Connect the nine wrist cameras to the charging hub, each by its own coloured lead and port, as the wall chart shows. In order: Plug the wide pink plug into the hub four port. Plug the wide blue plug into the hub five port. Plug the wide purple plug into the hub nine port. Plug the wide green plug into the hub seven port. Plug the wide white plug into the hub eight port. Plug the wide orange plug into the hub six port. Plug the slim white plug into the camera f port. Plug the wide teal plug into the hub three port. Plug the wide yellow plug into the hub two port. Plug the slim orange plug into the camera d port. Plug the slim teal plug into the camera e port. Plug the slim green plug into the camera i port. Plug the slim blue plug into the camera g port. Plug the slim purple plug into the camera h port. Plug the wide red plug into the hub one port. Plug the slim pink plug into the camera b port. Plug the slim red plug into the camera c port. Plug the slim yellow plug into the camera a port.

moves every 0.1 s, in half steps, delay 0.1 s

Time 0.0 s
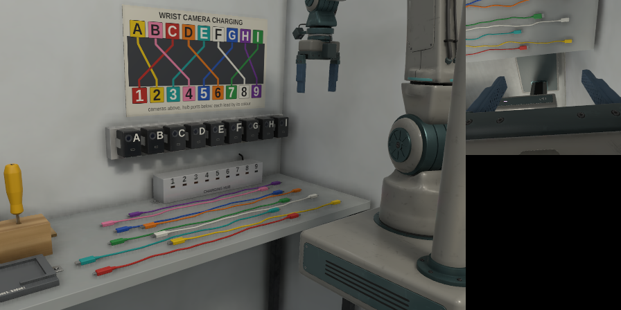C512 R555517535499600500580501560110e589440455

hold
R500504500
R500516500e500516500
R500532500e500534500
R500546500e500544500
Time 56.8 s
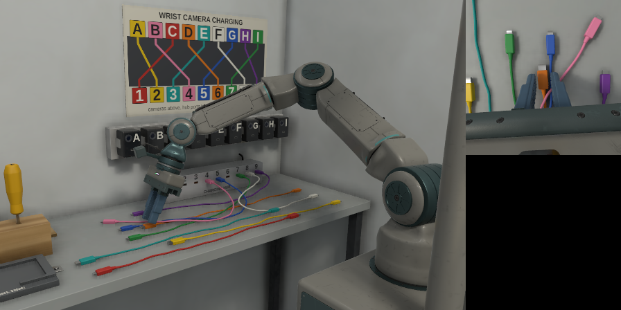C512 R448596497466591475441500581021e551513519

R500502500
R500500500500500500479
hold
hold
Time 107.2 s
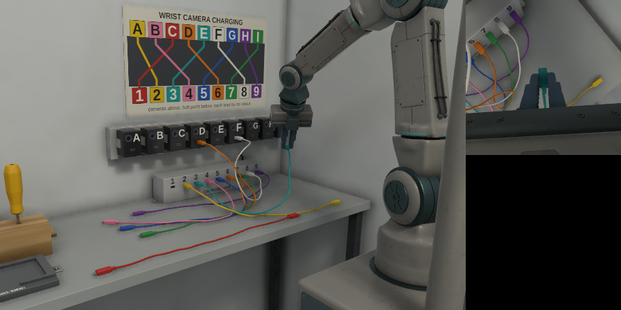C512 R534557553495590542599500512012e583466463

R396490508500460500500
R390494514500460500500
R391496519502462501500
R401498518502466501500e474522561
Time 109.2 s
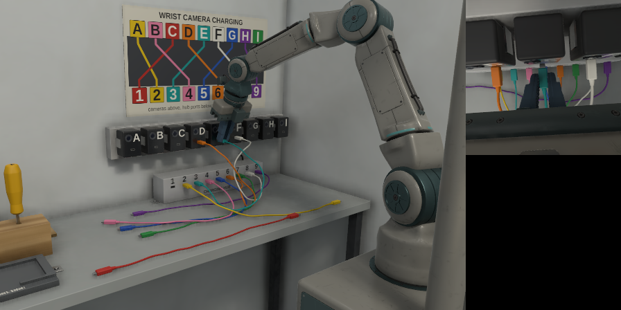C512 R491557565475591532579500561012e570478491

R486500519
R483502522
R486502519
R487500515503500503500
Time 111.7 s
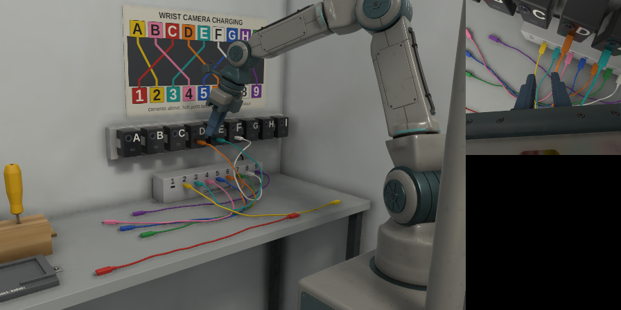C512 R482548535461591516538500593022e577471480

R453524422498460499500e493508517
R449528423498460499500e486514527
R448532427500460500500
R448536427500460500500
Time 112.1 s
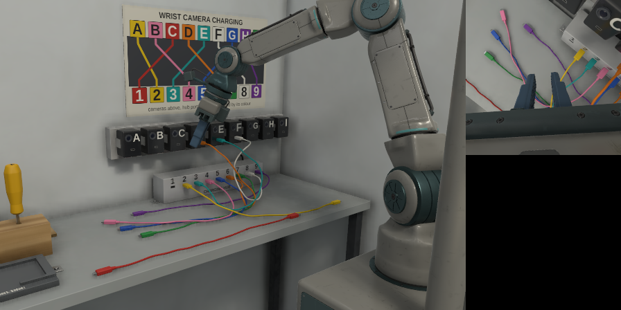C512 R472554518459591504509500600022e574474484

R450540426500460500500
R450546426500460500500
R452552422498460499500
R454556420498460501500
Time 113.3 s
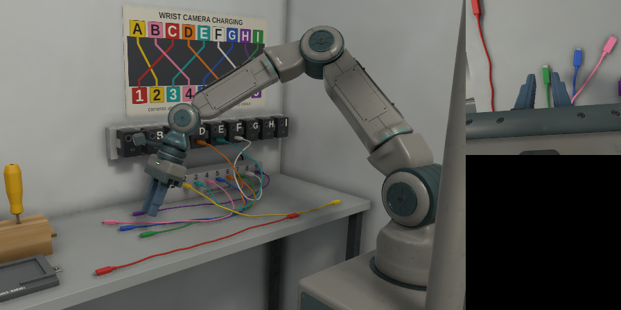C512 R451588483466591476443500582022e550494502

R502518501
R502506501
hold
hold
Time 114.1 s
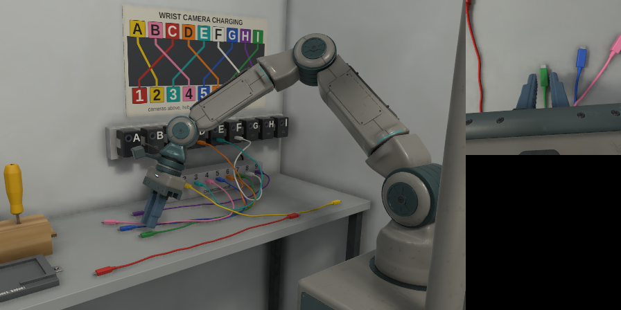C512 R450595483466591475442500582018e547497503

R498520501
R500516500
R502510499
hold
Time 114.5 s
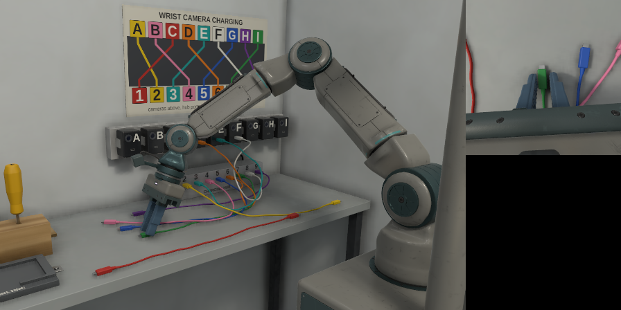C512 R450598483466591476442500582018e545499504

R500500500
R499500502500500500482
hold
R500500500
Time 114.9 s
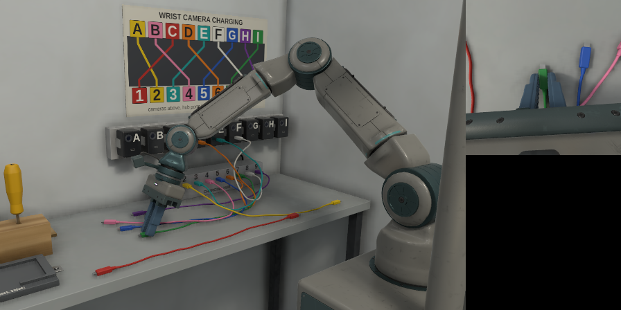C512 R450598484466591476442500582012e545499504

hold
R502498501500502500500
R513484506500508500500
R525466513499514502500
R549452524499520502500
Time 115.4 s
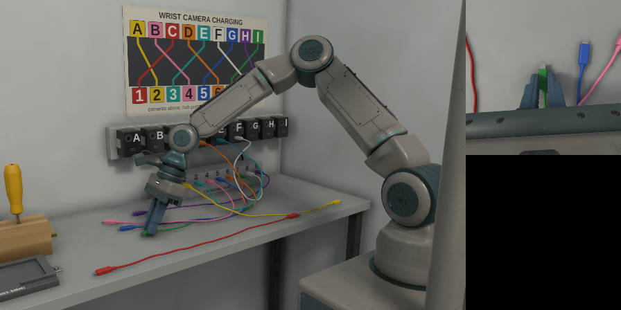C512 R452595485464590477447500585012e549495503

R572452533500524500500
R588458540499526502500
R598466542498524501500e596450484
R602470544498524501500e599456482
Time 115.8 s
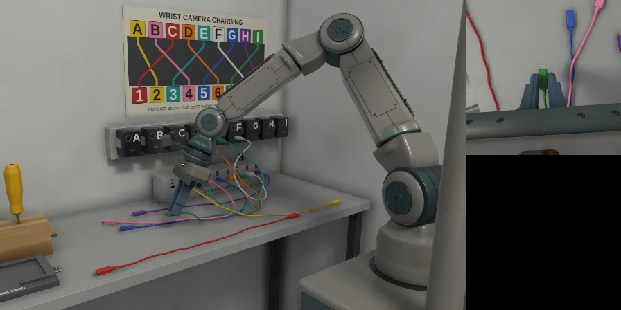C512 R469586493459590484463500593012e566483498

R602472544498524501500
R603472542499524502500
R602470544499524502500
R602470544498524501500
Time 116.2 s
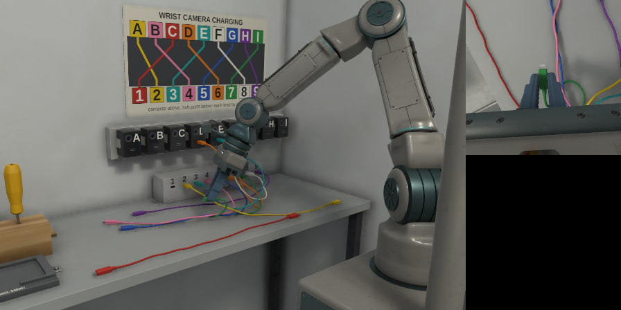C512 R491579502455589491480500598012e586475490

R602472544498522501500
R599474547500522500500
R596478550500522500500e559482440
R592484557499522502500e551490452
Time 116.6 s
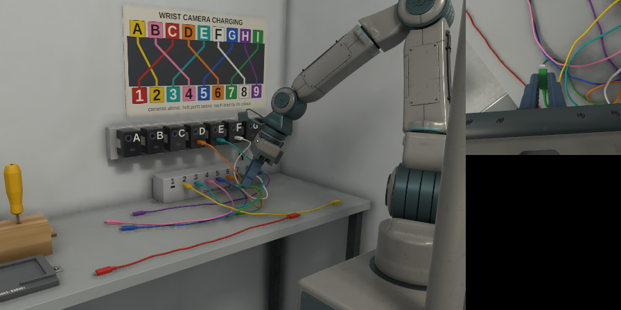C512 R512573512453588498497500600012e602470479

R590490565499522502500e552498471
R587496575500522500500
R581502579500520500500
R573506585500520500500
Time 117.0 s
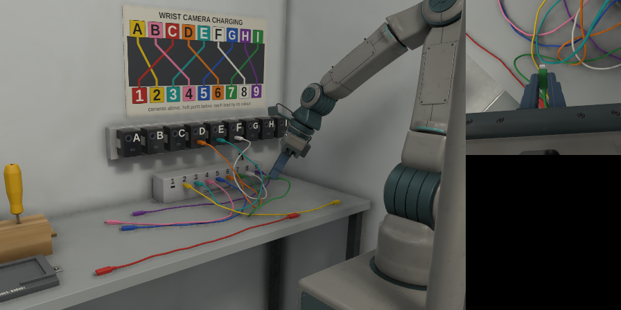C512 R530572527452588506512500599012e612471476

R567506592501520498500
R559498600501522498500
R548488603501524498500
R536476606501528498500
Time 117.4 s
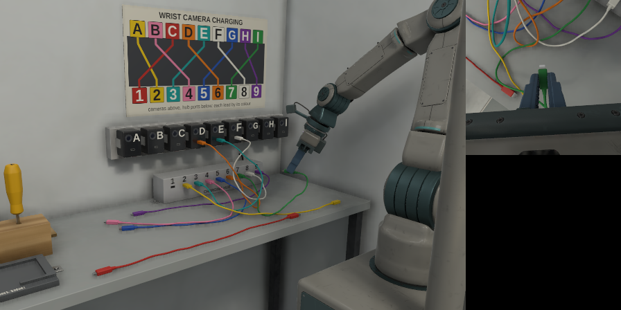C512 R543572548454588512528501596012e616474481

R526466605501530496500
R515456606499530496500
R511452607499530496500
R507450606501532496500
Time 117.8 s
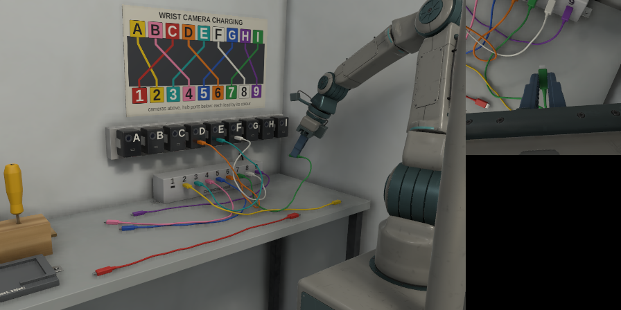C512 R547564570460589520547501588012e611476488

R506450604501532496500
R506450604501530498500
R506454602499530498500
R505470585499526498500
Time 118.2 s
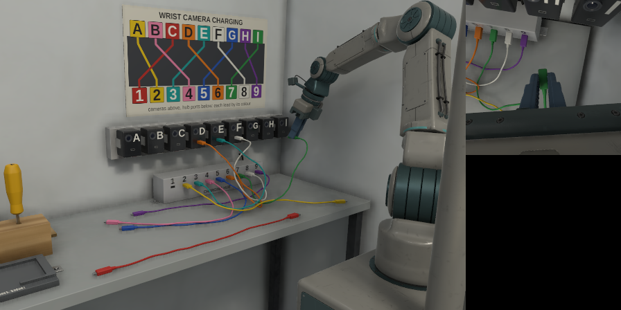C512 R549554592467591527566501575012e605480498

R502486565501522498500
R501504546502518499500
R500512535502516501500
R499518527500512500500
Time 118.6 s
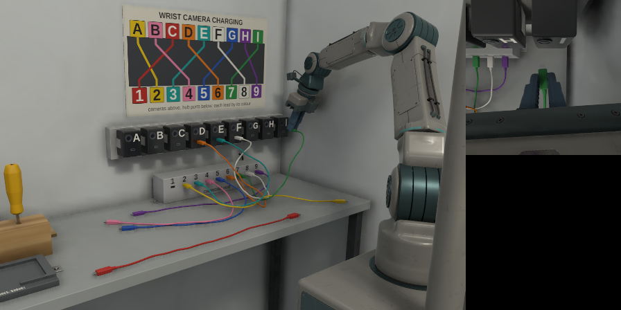C512 R549554603472591531576500565012e601484505

R500518521500510500500
R501512513
hold
R500500500
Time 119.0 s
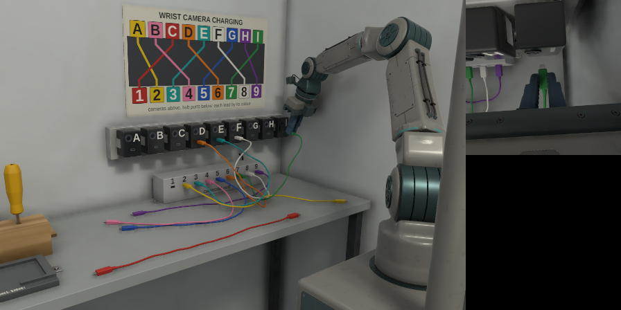C512 R549557606474591532578500562012e600486507

hold
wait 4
R496498505496502499500
R493496510495504496500
R492498514495504496500
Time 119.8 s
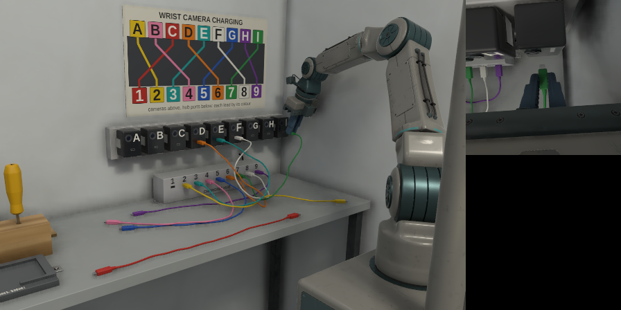C512 R548556606475592531579501561012e598487509

R490500514
R489500516498500499500
R487500515
R486498519
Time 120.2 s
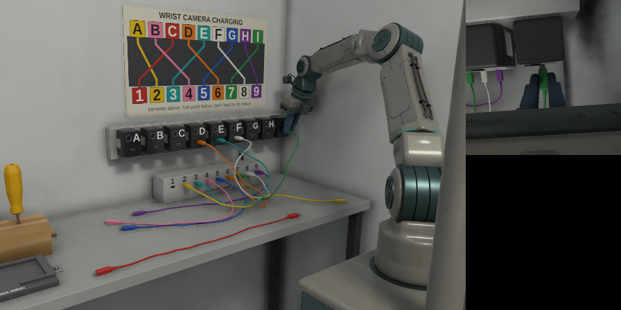C512 R547557609477593529580502560012e596490512

R484498520
hold
R488498511
R495498505
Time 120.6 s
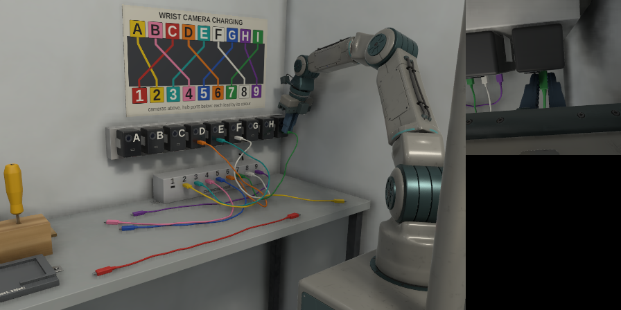C512 R546557610477594527580502560012e595491514

R501498496
R502498494
hold
hold
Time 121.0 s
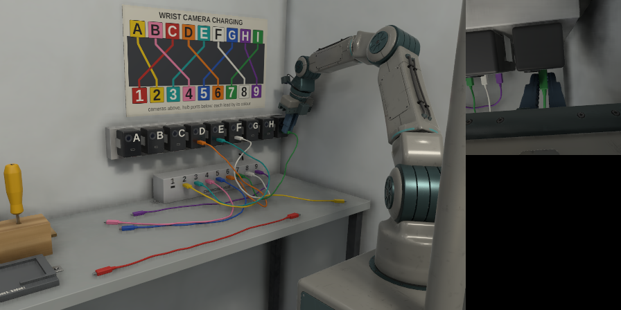C512 R546557610476593530580501560012e596490512

R501498498500500500500
hold
hold
hold
R500500500
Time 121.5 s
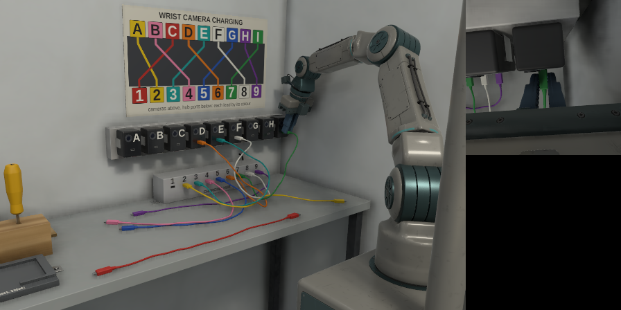C512 R546557610476592530580501560012e596490512

hold
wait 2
R501500498500500500510
R501500498500500500507
hold
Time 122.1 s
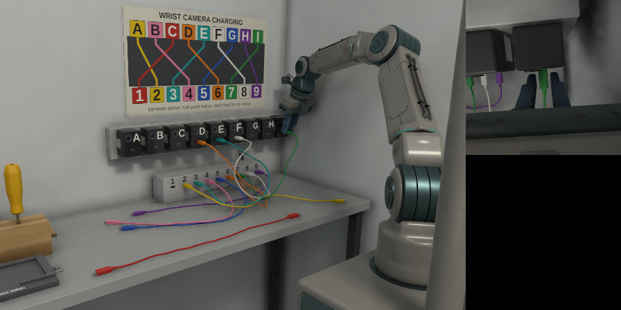C512 R546557610476592530580501560019e596490512

R498488493500496500500
R492470483500488500503
R479458463500482500500
R463460440500476500500
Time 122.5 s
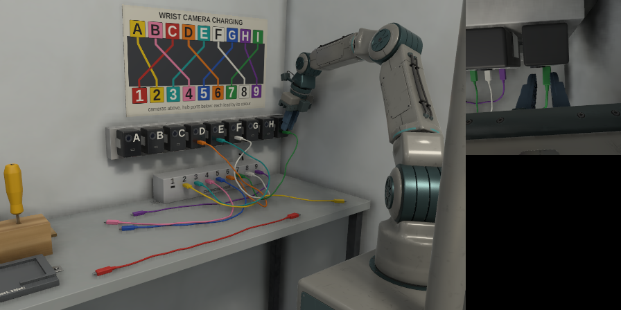C512 R544552606474592528575501566019e596487510

R447472423500476500500
R440484412500478500500
R436490409501478502500
R437492407501478502500
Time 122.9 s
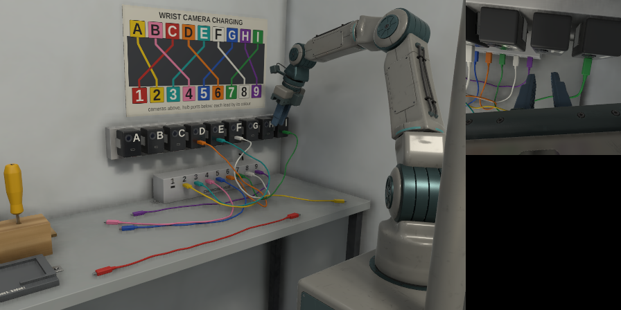C512 R532547588469592524563501578022e595480499

R437494407500480500500
R435498409500478500500e493478460
R435502409499476502500e495482467
R438506412499476502500e491486473
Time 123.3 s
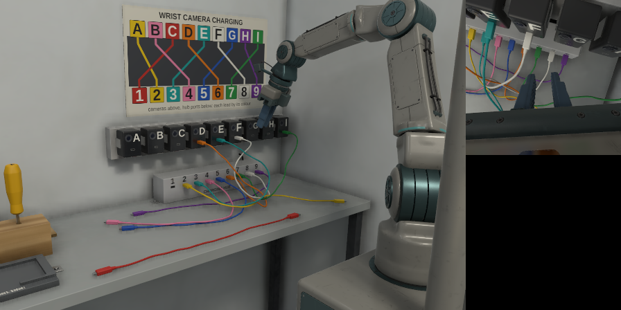C512 R519546569465592520550500587022e594474490

R433512412500474500500
R429520413500472500500
R430524416499472502500
R432528418499472502500
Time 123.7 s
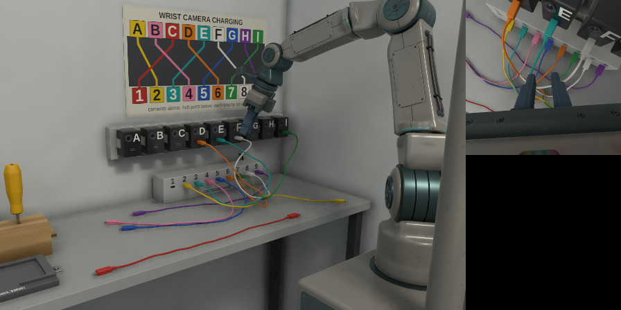C512 R504550551461591513532500595022e590473486

R430530418499470502500
R430532418499470502500
R430532418499470502500
R429530420500472500500
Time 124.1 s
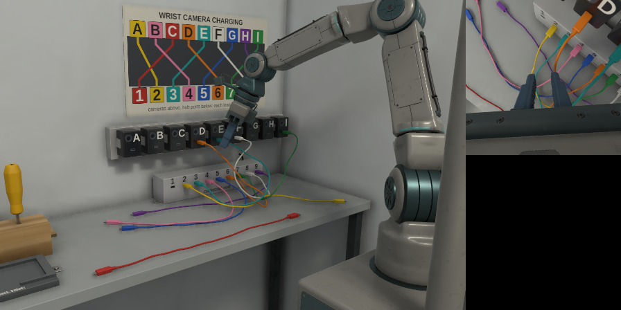C512 R489556533458591504511501599022e586474488

R426532423500474500500e465518528
R423536428499476502500
R422538432499480502500
R419538435502484501500
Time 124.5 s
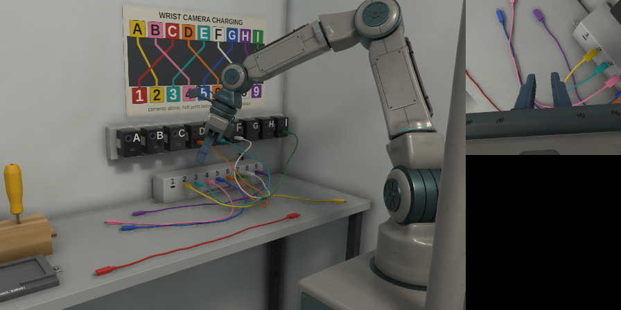C512 R473564518458591497494501600022e576478494

R415538440502490501500
R413540442499492502500
R411542446499494502500
R413544448500494500500
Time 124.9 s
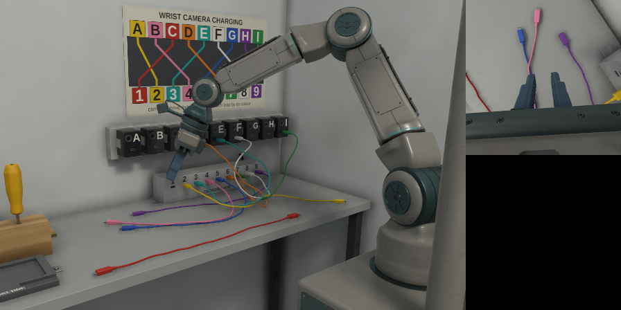C512 R455573505458591494487500599022e560484497

R417542449500494500500
R420542452500494500500
R438542462501492502500
R462546473501488502500
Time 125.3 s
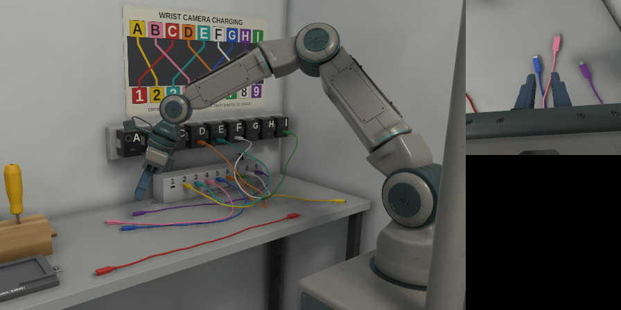C512 R439582495459591492482500598022e544493496

R484542483499486502500
R494536490500488500500
R499522496500492500500
R502510499
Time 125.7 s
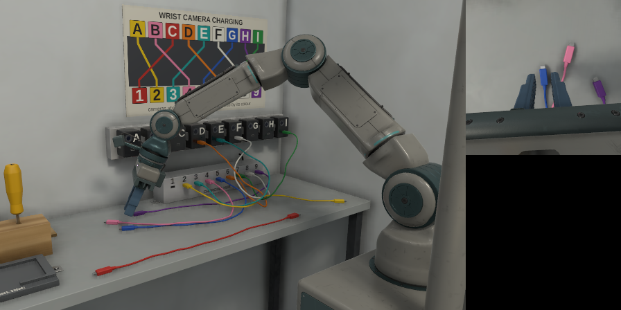C512 R437590492460591489474500596022e540498499

hold
hold
R500500500500500500496
R500512500500498500500
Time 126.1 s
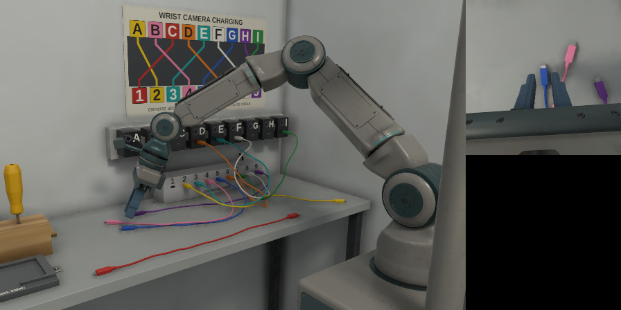C512 R437590493459591489473500596018e540498499

R499526502
R499530502499498502500
R500526500
R502520501
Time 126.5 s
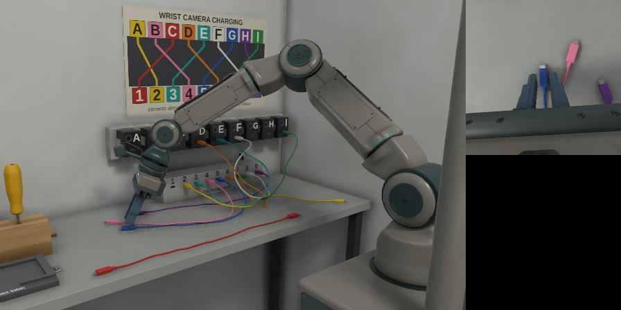C512 R437596493459590488472500596018e539500500

R500518500
hold
hold
hold
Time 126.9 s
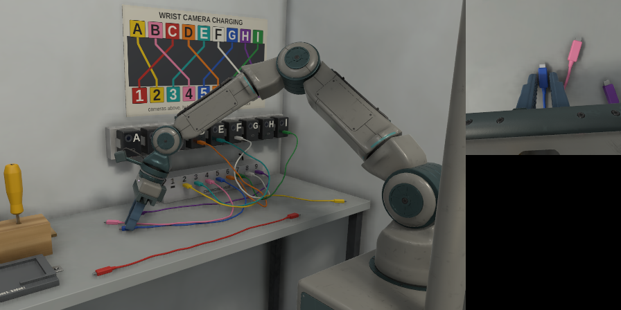C512 R437598493459590488472500596018e538501500

R499500502500500500482
hold
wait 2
R502490499500504500500
R505474497500510500500
